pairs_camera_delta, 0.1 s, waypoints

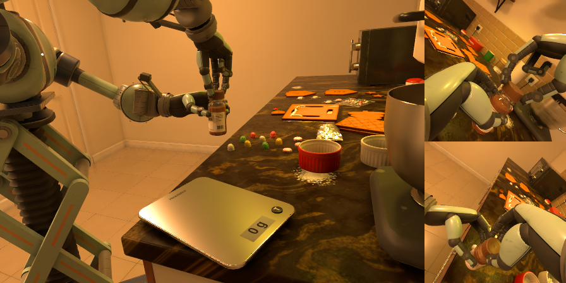R 7 -122 672, 10 94 33, 47 -34 82, 29, tips 12 23 124, 25 66 125, 5 68 126, -10 43 55. L 10 -75 691, 60 40 -69, -80 33 -50, 35, tips 16 -19 125, 21 -70 125, 4 -69 125, -12 -65 121. Camera 281, -9 -94 -33

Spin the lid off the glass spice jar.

R: position x=+0 y=-1 z=+1 rotation rx=+0.0 ry=-2.4 rz=-0.3 grip=-15 thumb thumb_x=+6 thumb_y=+40 thumb_z=-17 index index_x=-4 index_y=-22 index_z=-9 middle middle_x=+0 middle_y=-22 middle_z=-10 ring ring_x=+0 ring_y=+0 ring_z=+0 | L: position x=-2 y=+0 z=+1 rotation rx=+0.2 ry=+0.2 rz=+0.1 grip=-15 thumb thumb_x=+1 thumb_y=-43 thumb_z=-17 index index_x=-1 index_y=+24 index_z=-8 middle middle_x=+0 middle_y=+14 middle_z=-5 ring ring_x=+0 ring_y=+5 ring_z=-1
